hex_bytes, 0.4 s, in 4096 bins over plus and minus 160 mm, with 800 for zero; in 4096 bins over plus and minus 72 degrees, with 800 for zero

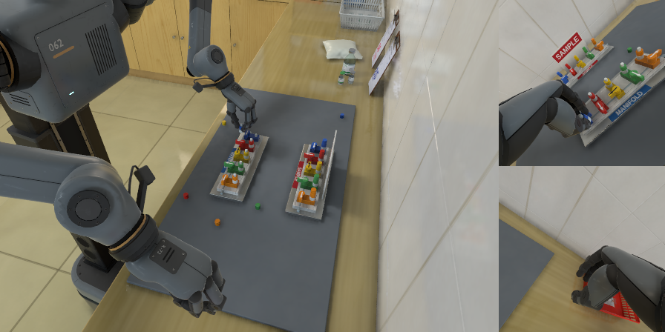R -83 504 248, 1 100 0, 93 -1 -37, 28, tips 17 24 123, 25 68 125, 6 69 124, -13 40 67. L -27 661 884, -1 100 1, -92 -1 40, 7, tips 17 -35 124, 25 -59 125, 6 -59 125, -14 -43 57. Base. Camera 755, 0 69 72, 100 0 0

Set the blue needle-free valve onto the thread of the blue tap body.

800800800800800800B618008008008008008008008008008008008007BD6777E38037FA39FFFF8007F27F48008107F48008107F2800800800800800800
